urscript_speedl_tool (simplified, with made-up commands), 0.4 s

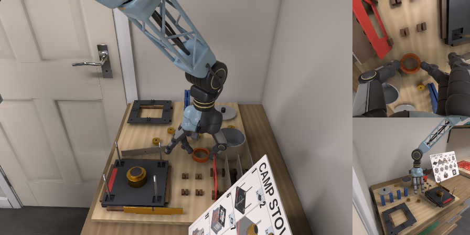R 64 582 630, -2 100 3, -94 -3 35, 50, tips 0 -40 176, 30 99 175, 0 33 177, -30 99 175. Base. Camera 634, -1 58 81, 100 2 0

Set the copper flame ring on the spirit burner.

speedl(in_tool([-0.003, 0.004, -0.099, 0.00, 0.00, 0.00]), a=5)
rq_move(195)
set_thumb([0.000, 0.000, 0.000])
set_index([0.000, 0.000, 0.000])
set_middle([0.000, 0.000, 0.000])
set_ring([0.000, 0.000, 0.000])
set_base([0.000, 0.000, 0.000])
